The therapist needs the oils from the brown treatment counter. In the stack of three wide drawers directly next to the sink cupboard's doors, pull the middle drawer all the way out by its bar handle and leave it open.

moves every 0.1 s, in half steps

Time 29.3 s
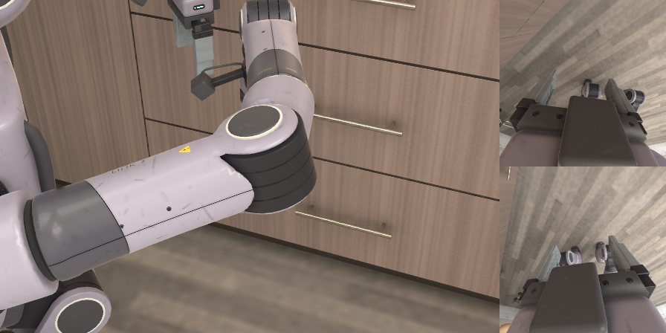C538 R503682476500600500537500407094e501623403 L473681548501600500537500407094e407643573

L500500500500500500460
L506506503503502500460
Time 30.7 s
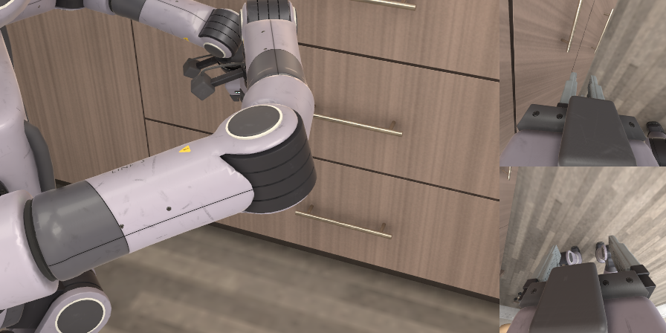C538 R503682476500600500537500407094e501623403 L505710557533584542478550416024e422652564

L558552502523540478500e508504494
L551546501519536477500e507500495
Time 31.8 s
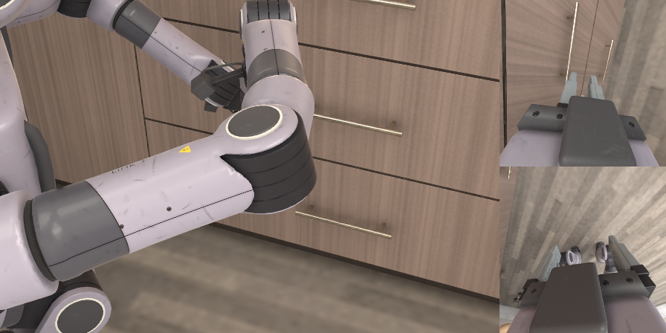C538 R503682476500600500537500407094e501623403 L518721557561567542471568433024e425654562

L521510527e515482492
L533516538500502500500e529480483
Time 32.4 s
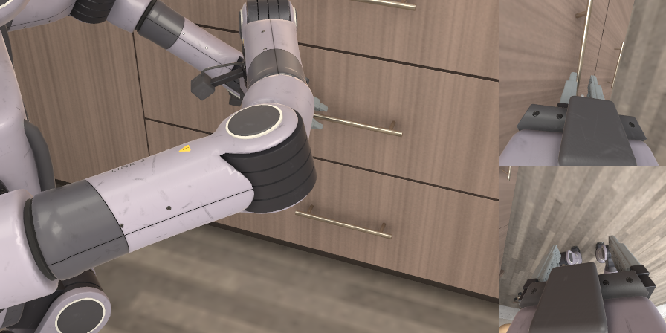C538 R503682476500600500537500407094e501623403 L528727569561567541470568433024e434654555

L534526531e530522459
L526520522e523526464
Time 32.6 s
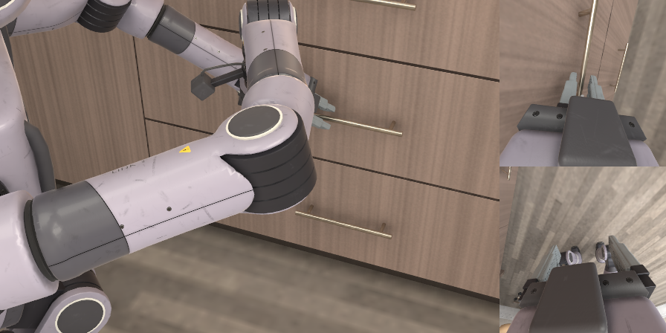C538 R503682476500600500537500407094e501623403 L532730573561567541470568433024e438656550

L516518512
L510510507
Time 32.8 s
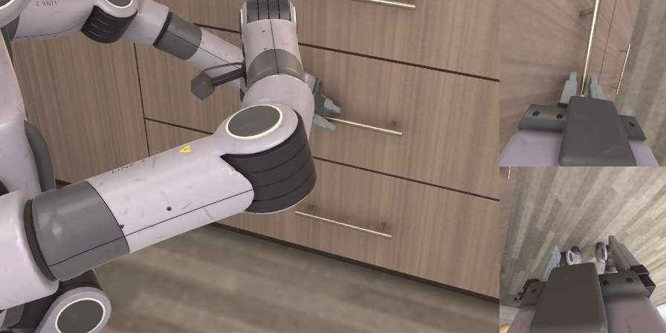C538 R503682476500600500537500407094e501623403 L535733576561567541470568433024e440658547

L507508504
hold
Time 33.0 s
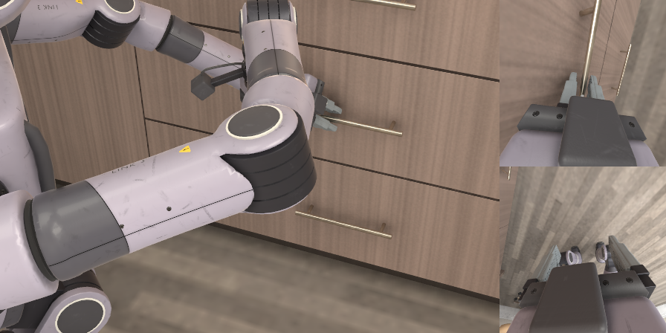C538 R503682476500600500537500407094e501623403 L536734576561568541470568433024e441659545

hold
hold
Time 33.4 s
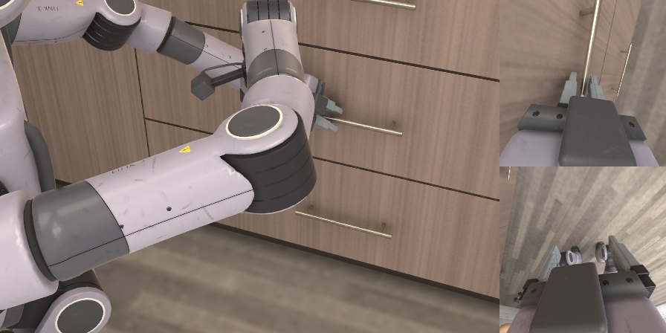C538 R503682476500600500537500407094e501623403 L536734576561567541470568433024e441660545

hold
hold
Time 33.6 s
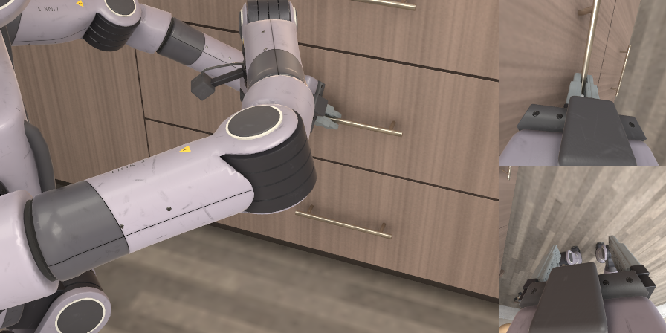C538 R503682476500600500537500407094e501623403 L536734576561568541471568432011e441660545

hold
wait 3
L497498494
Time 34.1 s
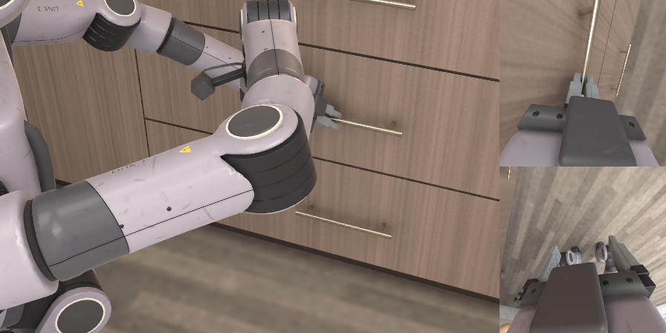C538 R503682476500600500537500407094e501623403 L536734576561568541471568432011e441660545

L492498485
L483498465
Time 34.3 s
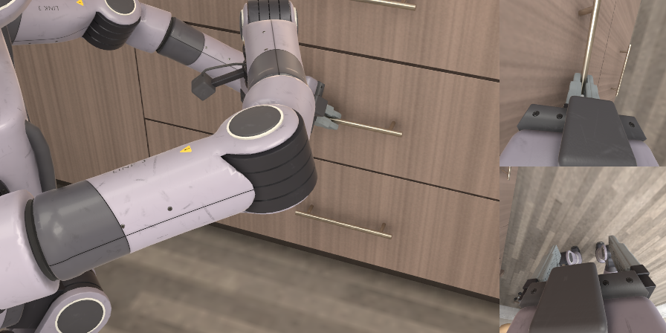C538 R503682476499600500537500407094e501623403 L536734576561567541471568433011e440659546

L475498447
L467498429
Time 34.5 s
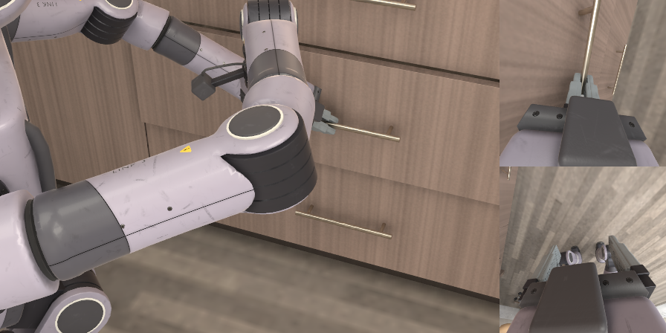C538 R503682476499600500537500407094e501623403 L533734570561567542471568433011e439658548

L461498418499502501500
L457500408
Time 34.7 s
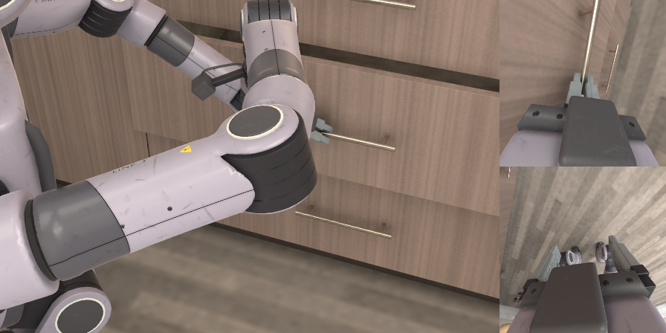C538 R503682476499600500537500407094e501623403 L530734562561567542471568433011e438656550

L455500404
L455500401
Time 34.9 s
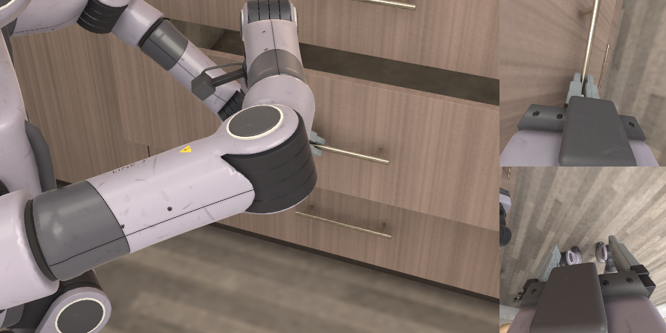C538 R503682476499600500537500407094e501623403 L525734552562567542471568433011e437655551

L455502401
L454502403
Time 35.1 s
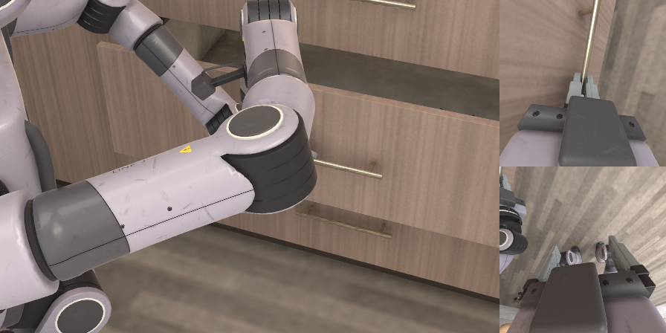C538 R503682476499600500537500407094e501623403 L521734542562567542471569433011e437655551

L452502401
L454502400
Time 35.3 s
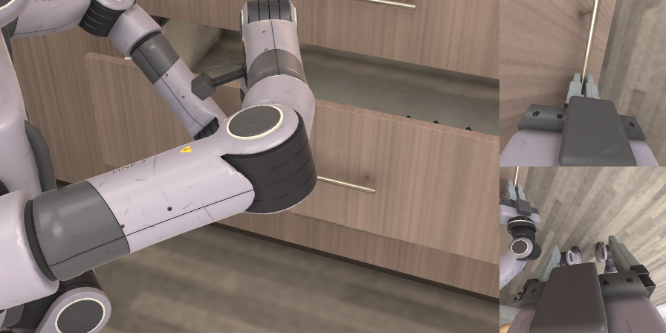C538 R503682476499600500537500407094e501623403 L517734533562567542471569433011e439656549

L452502399
L451502400
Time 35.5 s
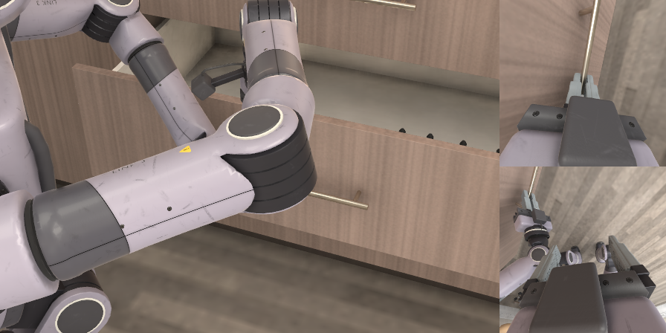C538 R503682476499600500537500407094e501623403 L512734523562567542471569433011e441658546

L451502400
L449502399
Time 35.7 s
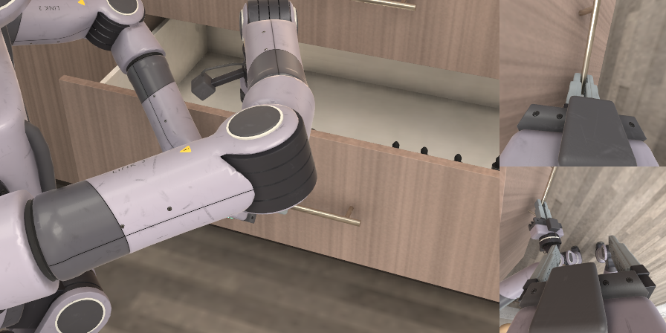C538 R503682476500600500537500407094e501623403 L508734513562567542471569433011e443659542

L449502399
L451504400
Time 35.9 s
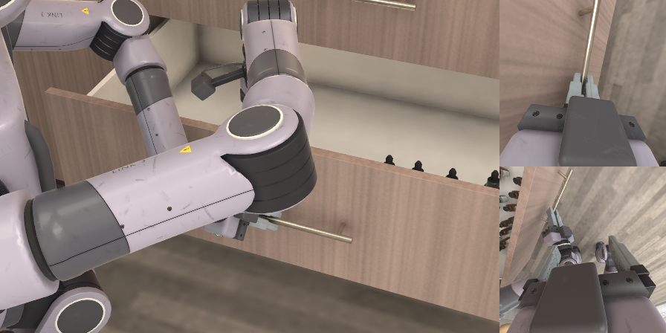C538 R503682476500600500537500407094e501623403 L504734503562567542471569433011e445662537

L452504407e526506442
L457504420
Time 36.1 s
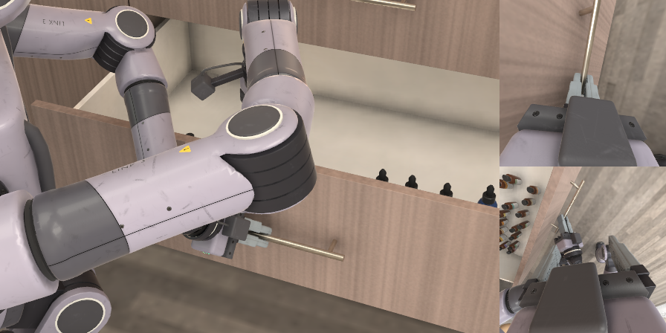C538 R503682476500600500537500407094e501623403 L500734493562567542471569433011e448663531

L463504434
L470504447e511504461
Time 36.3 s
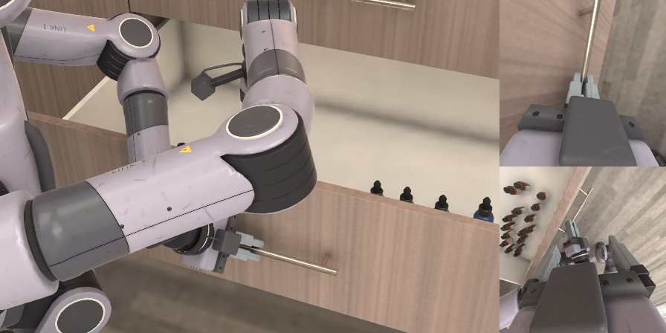C538 R503682476500600500537500407094e501623403 L497734486562567542471569433011e450664526

L474504460e514492464
L479504470e510494474
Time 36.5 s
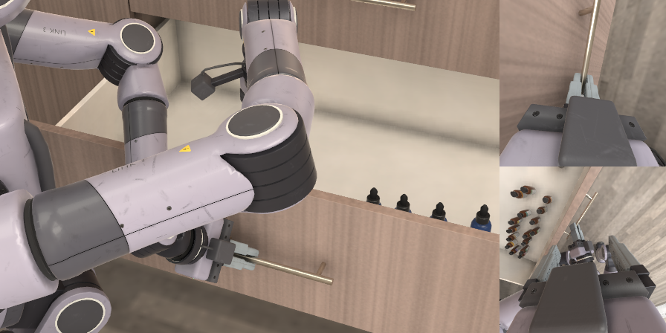C538 R503682476500600500537500407094e501623403 L495734482562567542471568433011e451663522

L481504477
L482504481
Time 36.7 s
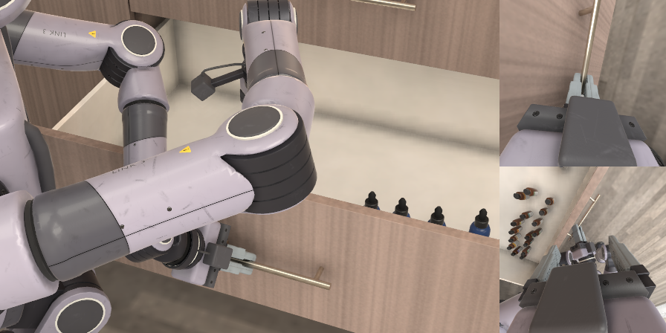C538 R503682476500600500537500407094e501623403 L494734480562567542471568433011e452663520

L485504484
hold
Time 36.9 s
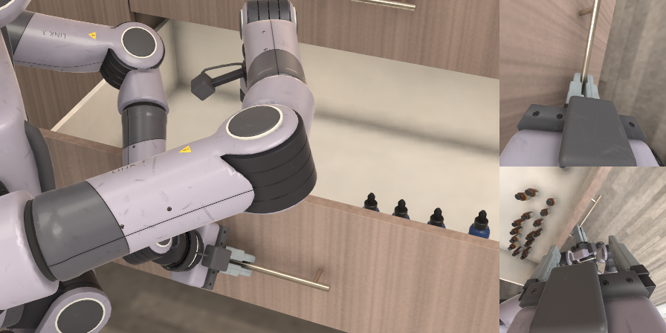C538 R503682476500600500537500407094e501623403 L494734479562566542471569433011e452663519

L485504486
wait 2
L500500500500500500500
hold
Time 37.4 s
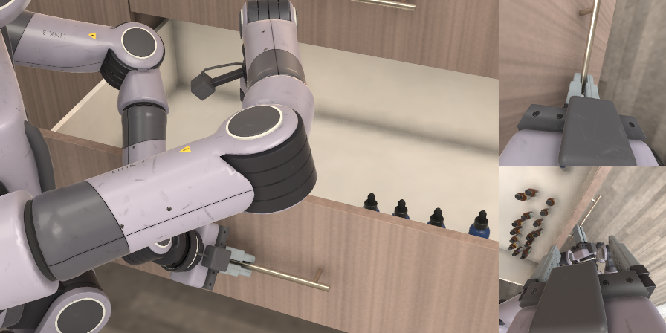C538 R503682476500600500537500407094e501623403 L494734479562566542471569433011e452663519

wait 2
L500500500500500500513
hold
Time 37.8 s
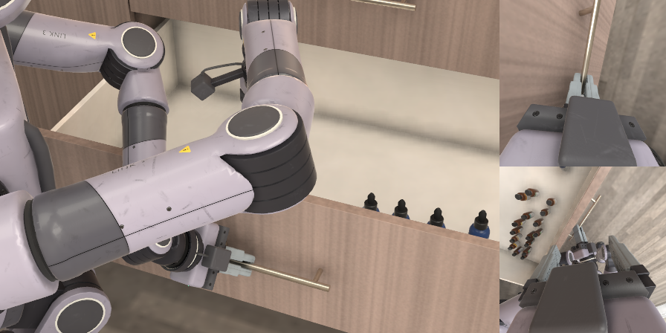C538 R503682476500600500537500407094e501623403 L494734479562566542471569433011e452663519

hold
hold
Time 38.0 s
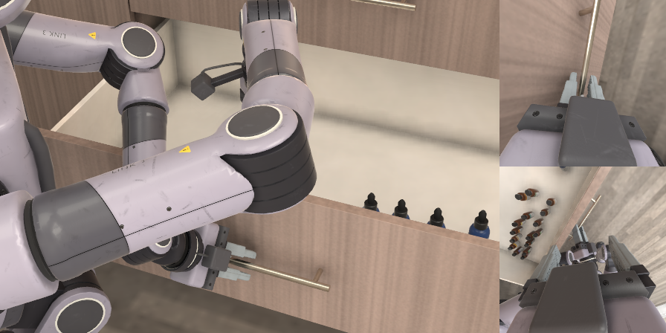C538 R503682476500600500537500407094e501623403 L494734479562566542471569433024e452663519

L496498499
L487494493499500501500
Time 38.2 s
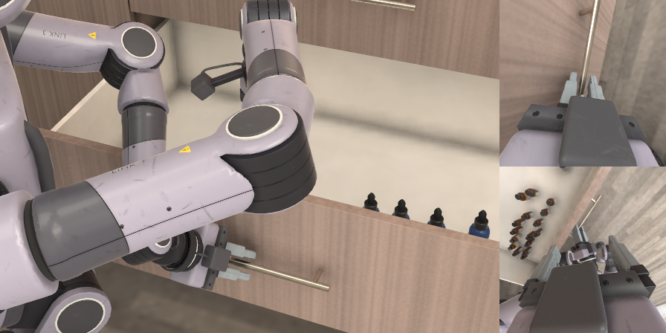C538 R503682476500600500537500407094e501623403 L493734479562566542471569433024e452663519

L478488488497502503500
L474478481e508482491
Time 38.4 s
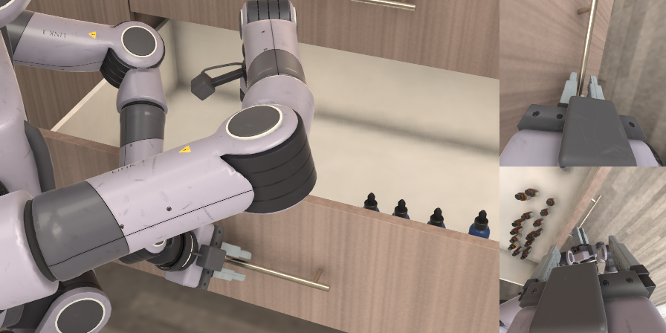C538 R503682476500600500537500407094e501623403 L491733478562567541470568433024e452662519

L469470477500500500540e513474480
L463464469500500500540e512480473
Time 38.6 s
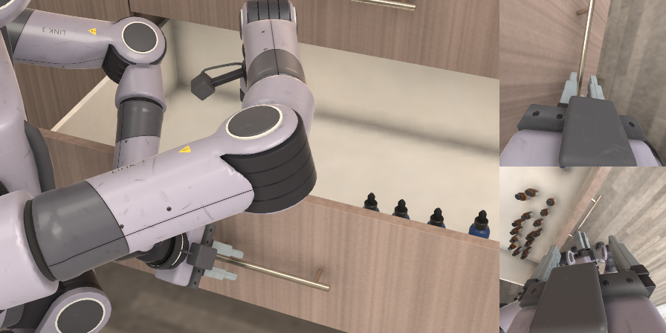C538 R503682476500600500537500407094e501623403 L488729475562567541470568433024e454659517

L459462462500500500540
L462466462500498500540
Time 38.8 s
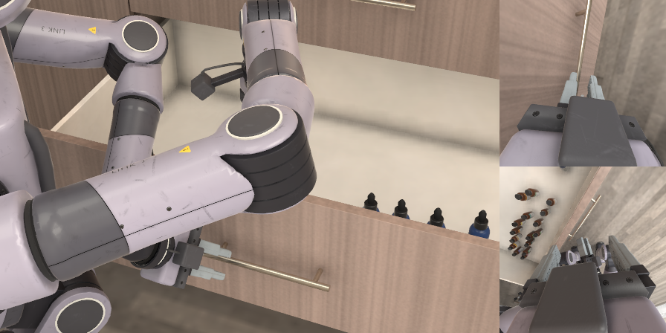C538 R503682476500600500537500407094e501623403 L483725471562568540470568433024e455658514

L469474466500498500540e509488464
L476482473500500500540e509482467
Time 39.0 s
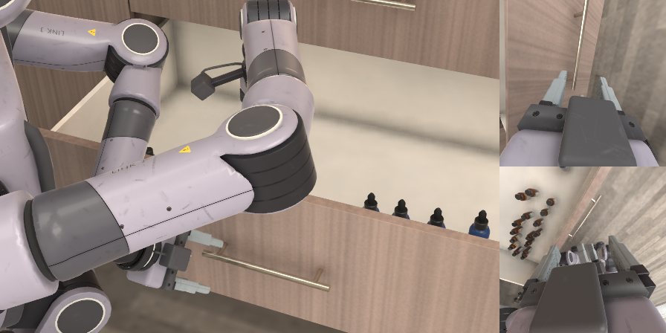C538 R503682476500600500537500407094e501623403 L480722468561568541470568432064e456657511

L485488484500500500530e505486477
L493496493
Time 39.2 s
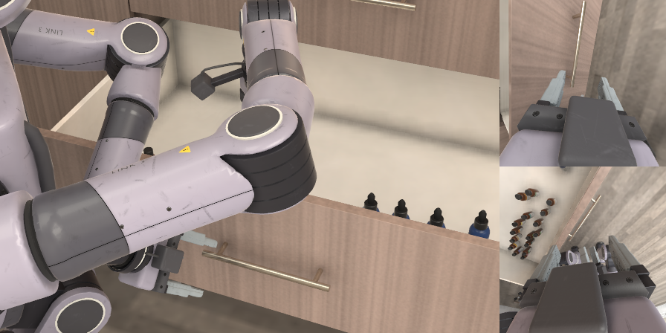C538 R503682476500600500537500407094e501623403 L478721466562567541470568433064e456655508

hold
hold
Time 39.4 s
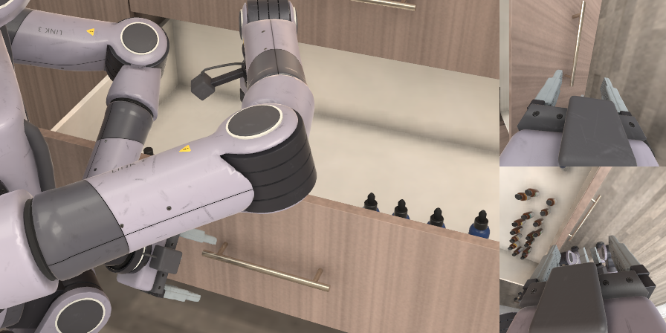C538 R503682476500600500537500407094e501623403 L478721465561568541470568432075e456655508

hold
hold
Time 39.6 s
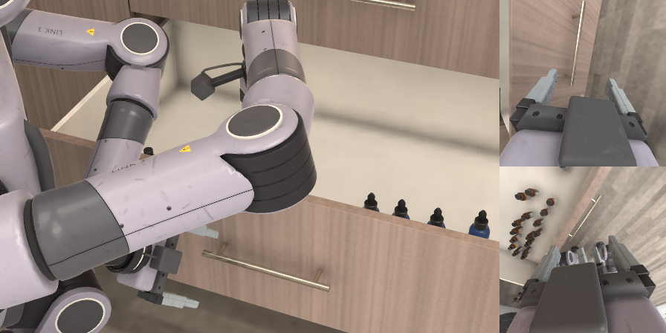C538 R503682476500600500537500407094e501623403 L478721465561568541470568432094e456655508

hold
hold
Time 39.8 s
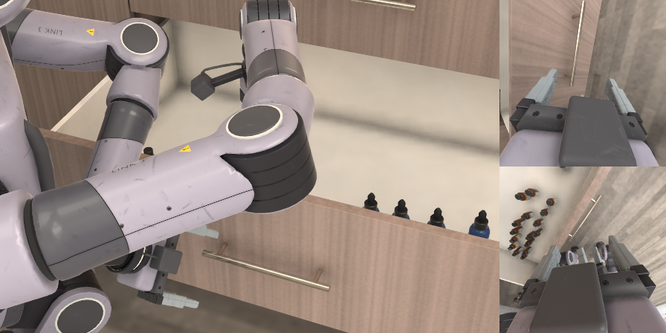C538 R503682476500600500537500407094e501623403 L478721465561568541470568432094e456655508

hold
hold
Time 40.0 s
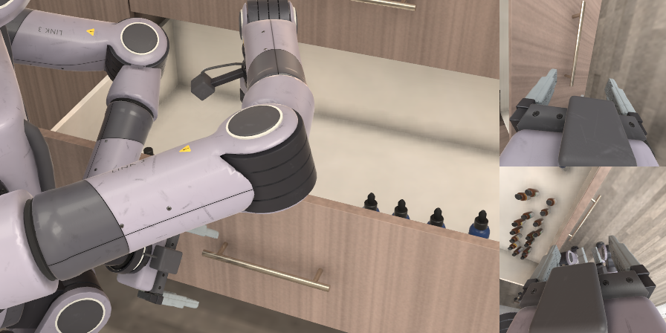C538 R503682476500600500537500407094e501623403 L478721465561568541470568432094e456655508

hold
hold
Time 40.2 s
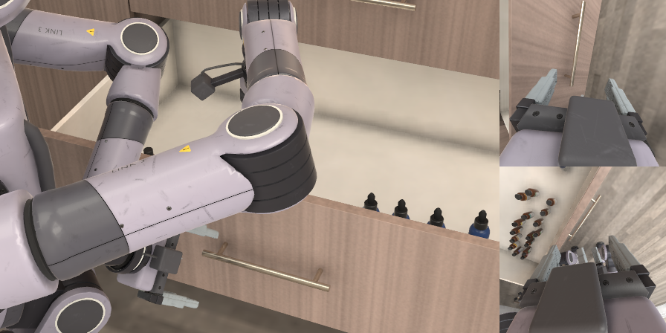C538 R503682476500600500537500407094e501623403 L478721465561568541470568432094e456655508

done
